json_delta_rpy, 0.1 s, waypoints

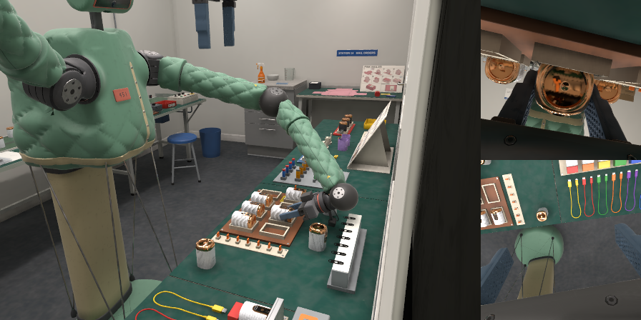R 676 -401 615, 0 0 -100, 0 -100 0, 110. L 721 17 42, -90 8 -43, -8 -100 0, 48. Camera 958 -1064 624, -33 89 -33, 94 34 -3

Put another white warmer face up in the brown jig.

{"right": {"position": {"x": -0.1, "y": -0.2, "z": 0.1}, "rotation": {"roll": 0.0, "pitch": -0.1, "yaw": 0.0}}, "left": {"position": {"x": 0.4, "y": -0.1, "z": -3.0}, "rotation": {"roll": -0.1, "pitch": 0.5, "yaw": 0.2}, "grip": 0.57}}
